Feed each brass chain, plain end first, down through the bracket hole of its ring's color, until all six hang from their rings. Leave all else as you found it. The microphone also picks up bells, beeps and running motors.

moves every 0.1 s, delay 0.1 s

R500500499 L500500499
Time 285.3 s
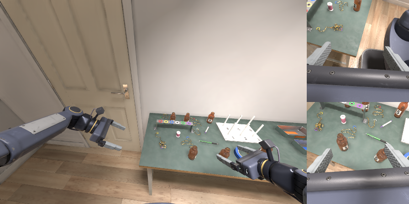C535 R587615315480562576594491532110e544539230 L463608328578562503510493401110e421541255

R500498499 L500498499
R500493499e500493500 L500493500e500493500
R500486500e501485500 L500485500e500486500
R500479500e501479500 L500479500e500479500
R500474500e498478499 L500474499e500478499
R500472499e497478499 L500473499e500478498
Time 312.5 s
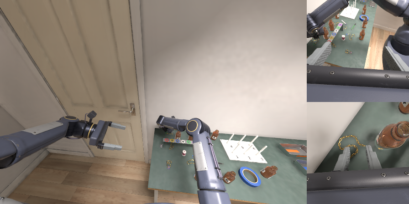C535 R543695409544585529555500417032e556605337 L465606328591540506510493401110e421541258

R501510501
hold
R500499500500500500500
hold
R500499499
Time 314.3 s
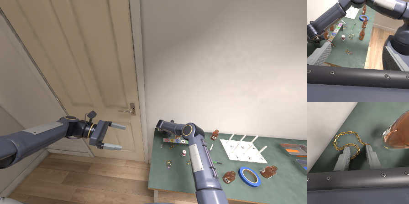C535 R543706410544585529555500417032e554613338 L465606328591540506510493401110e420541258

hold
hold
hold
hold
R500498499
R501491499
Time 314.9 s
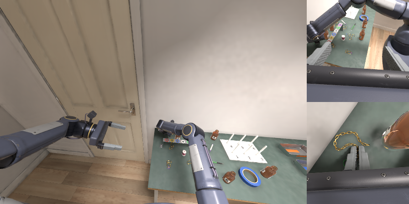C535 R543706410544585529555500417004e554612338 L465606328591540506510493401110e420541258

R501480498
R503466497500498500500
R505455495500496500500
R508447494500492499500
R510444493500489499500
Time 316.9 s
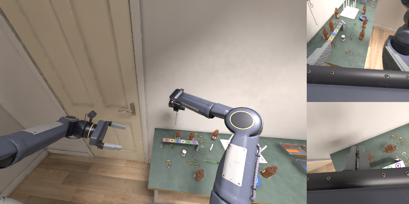C535 R548627406521583551592500461004e578565312 L465606328591540506510493401110e420541258

hold
hold
hold
hold
hold
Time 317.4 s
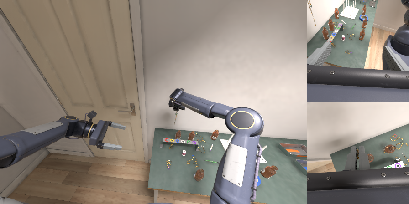C535 R548627406521583551592500461004e578565312 L465606328591540506510493401110e420541258

hold
hold
hold
hold
hold
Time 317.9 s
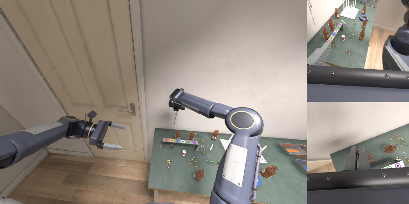C535 R548627406521583551592500461004e578565312 L465606328591540506510493401110e420541258

hold
hold
hold
hold
hold
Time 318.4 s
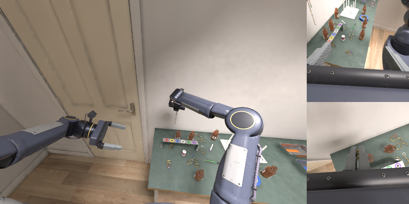C535 R548627406521583551592500461004e578565312 L465606328591540506510493401110e420541258

hold
hold
hold
hold
hold
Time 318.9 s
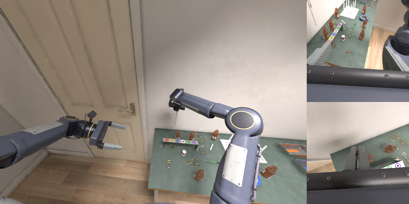C535 R548627406521583551592500461004e578565312 L465606328591540506510493401110e420541258

hold
hold
R502500496
R505500493499500500500
R510501487
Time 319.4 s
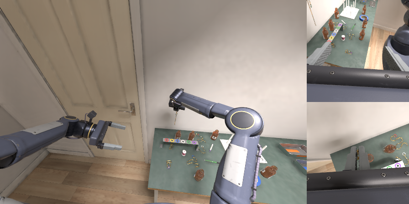C535 R548627406521583551592500461004e579565311 L465606328591540506510493401110e420541258

R514501481499500501500
R518503474498500501500
R523504468
R527506463497500501500
R529507460497500501500
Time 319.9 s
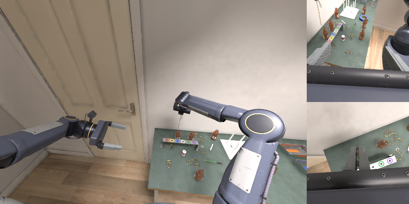C535 R557629394521585549592500461004e586558299 L465606328591540506510493401110e420541258

R528509461497500501500
R525511465498500501500
R520510471498500501500
R515508477498500501500
R510505485
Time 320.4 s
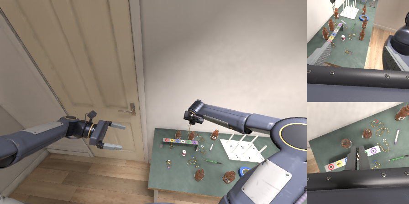C535 R568634376519587545592500462004e589553283 L463607327591540506510493401110e419542257

R507503490499500500500
hold
hold
hold
hold
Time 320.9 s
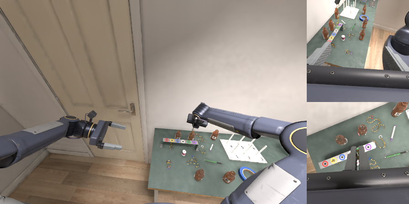C535 R570636373519588544592500462004e589552281 L463607327591540506510493401110e419542257

hold
hold
hold
hold
hold
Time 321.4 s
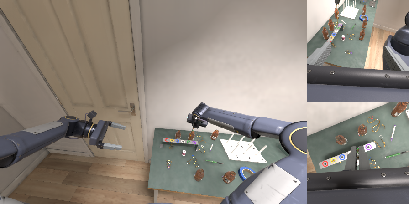C535 R572635374519588544592500461004e591552282 L465606328591540506510493401110e420541259

hold
hold
hold
hold
hold
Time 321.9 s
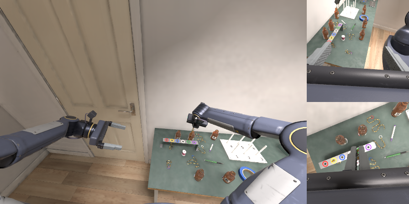C535 R572635374519588544592500461004e591552282 L465606328591540506510493401110e420541259

hold
hold
hold
hold
hold
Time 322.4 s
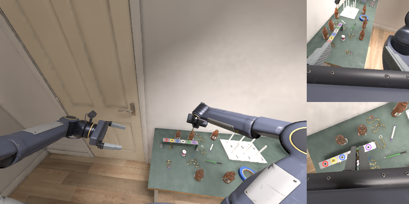C535 R572635374519588544592500461004e591552282 L465606328591540506510493401110e420541259

hold
hold
hold
hold
hold
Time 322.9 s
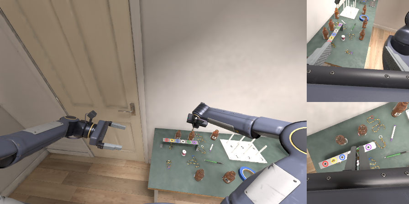C535 R572635374519588544592500461004e591552282 L465606328591540506510493401110e420541259

hold
hold
hold
hold
hold
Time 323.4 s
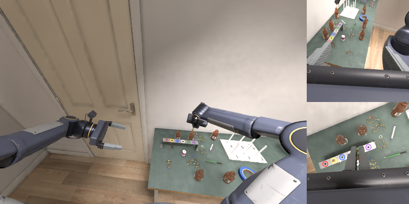C535 R572635374519588544592500461004e591552282 L465606328591540506510493401110e420541259

hold
hold
hold
hold
hold
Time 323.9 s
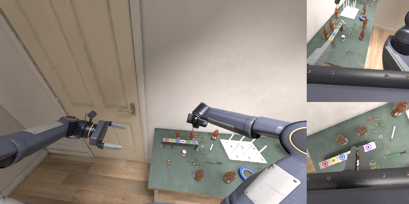C535 R572635374519588544592500461004e591552282 L465606328591540506510493401110e420541259

hold
hold
hold
hold
hold
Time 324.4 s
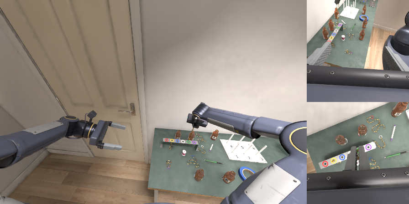C535 R572635374519588544592500461004e591552282 L465606328591540506510493401110e420541259

hold
hold
hold
hold
hold
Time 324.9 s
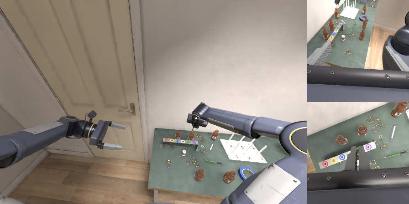C535 R572635374519588544592500461004e591552282 L465606328591540506510493401110e420541259

hold
hold
hold
hold
hold
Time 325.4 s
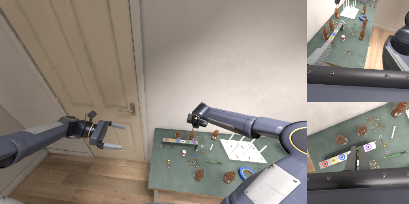C535 R572635374519588544592500461004e591552282 L465606328591540506510493401110e420541259

hold
hold
hold
hold
hold
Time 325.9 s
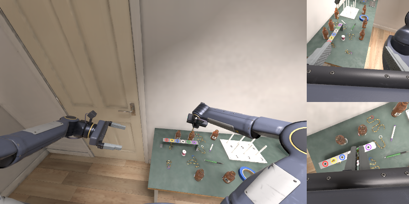C535 R572635374519588544592500461004e591552282 L465606328591540506510493401110e420541259

hold
hold
hold
hold
hold
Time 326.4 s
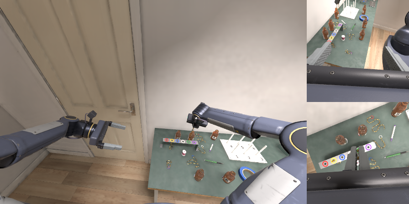C535 R572635374519588544592500461004e591552282 L465606328591540506510493401110e420541259

hold
hold
hold
hold
hold
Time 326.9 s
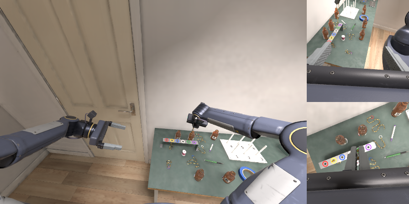C535 R572635374519588544592500461004e591552282 L465606328591540506510493401110e420541259

hold
R500500499
R500504499
R500509500
R499512500
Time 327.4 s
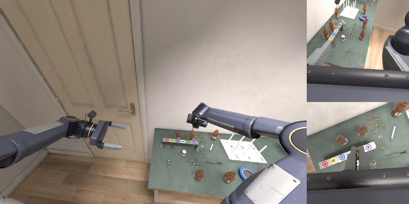C535 R570637373519588544592500462004e589553282 L463607327591540506510493401110e419542257

R499514500
R500515499
R500515499
R500516499
R500515499
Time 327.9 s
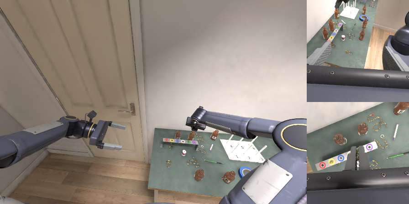C535 R572644374519588544592500461004e592555287 L465606328591540506510493401110e420541259

R500509499
hold
hold
R500499499
hold
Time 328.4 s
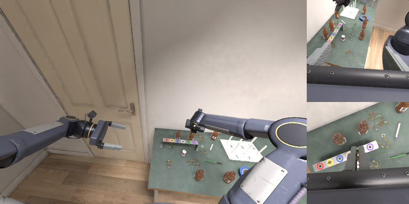C535 R572648374519588544592500461004e592555288 L465606328591540506510493401110e420541259

hold
hold
hold
hold
hold
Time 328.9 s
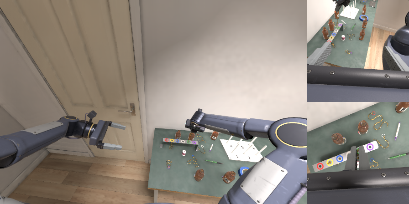C535 R572647374519588544592500461004e592555289 L465606328591540506510493401110e420541259

hold
hold
hold
hold
hold
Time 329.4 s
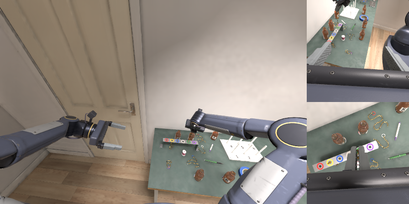C535 R572647374519588544592500461004e592555289 L465606328591540506510493401110e420541259

R500504499e504504504
R500511499
R500520499
R499527499
R499536501
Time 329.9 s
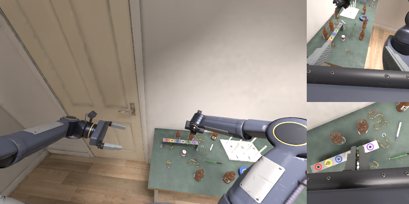C535 R572654374519588544592500461004e593559293 L465607328591540506510493401110e420542259

R499540503
R498539504
R498532504
R498523502
R499515500
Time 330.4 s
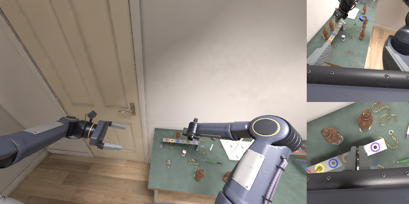C535 R571672376519588544592500461004e594568304 L465607328591540506510493401110e420541259

R500507499
hold
hold
R500499499
hold
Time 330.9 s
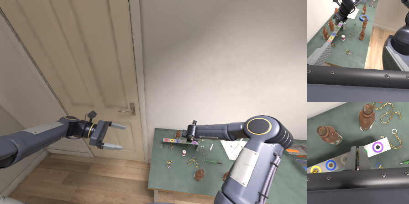C535 R571675376519588544592500461004e594569305 L465606328591540506510493401110e420541259

hold
hold
hold
hold
hold
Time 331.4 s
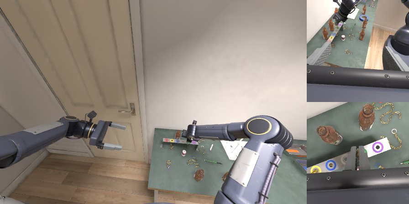C535 R571675376519588544592500461004e594569305 L465606328591540506510493401110e420541259

hold
hold
hold
hold
hold
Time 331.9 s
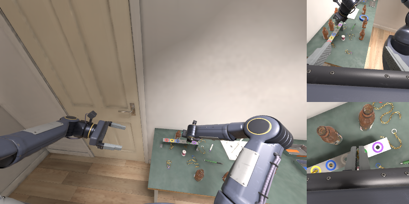C535 R571675376519588544592500461004e594569305 L465606328591540506510493401110e420541259

hold
hold
hold
hold
hold
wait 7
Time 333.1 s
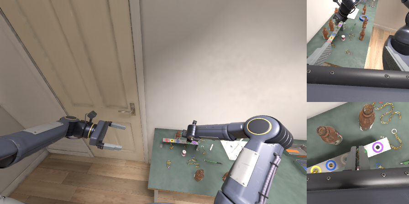C535 R571675376519588544592500461004e594569305 L465606328591540506510493401110e420541259

hold
hold
hold
hold
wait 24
R500499499500500500520
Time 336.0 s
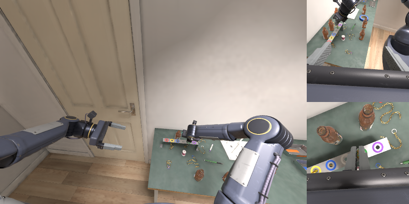C535 R571675376519588544592500461004e594569305 L465606328591540506510493401110e420541259

hold
hold
hold
hold
hold
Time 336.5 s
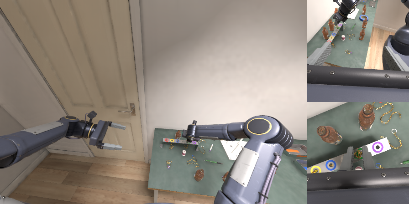C535 R571675376519588544592500461024e594569305 L465606328591540506510493401110e420541259

hold
R503494499499497501500
R508488499498493501500
R520488498497487501500
R531495496496483501500e523501477
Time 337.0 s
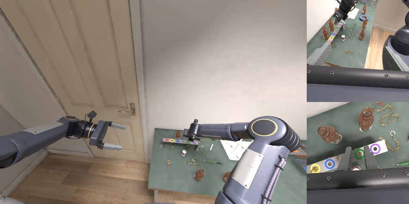C535 R575672376514589543596500470024e597567300 L465606328591540506510493401110e420541259

R541504496498479501500e531510476
R546510497500477500500e535519476
R547516497503476500500
R543520498507476501500
R539525498508479501500
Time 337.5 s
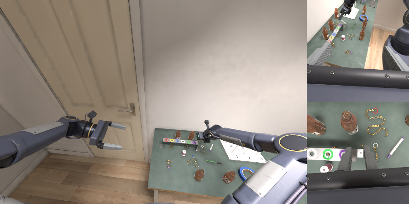C535 R597676375495588547600501509024e615577287 L465605328591540506509493401110e420540259

R534529498507484500500
R521533499505491500500
R509534499
R501530499
R499523499
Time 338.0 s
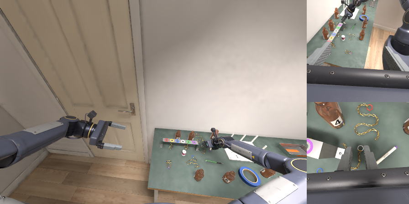C535 R604694375487585551597500525024e624597283 L463606327591540507511493401110e419541257

R499513499
hold
hold
R499499499
R499500499
R499505499
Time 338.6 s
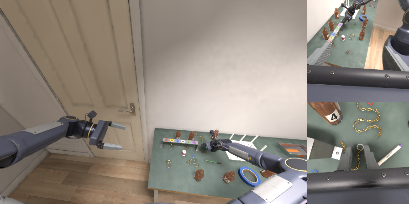C535 R604698375487585551597500525024e624599285 L463606327591540507511493401110e419541257

R499511499
R499515499
R499515499
R499512499
R500507498
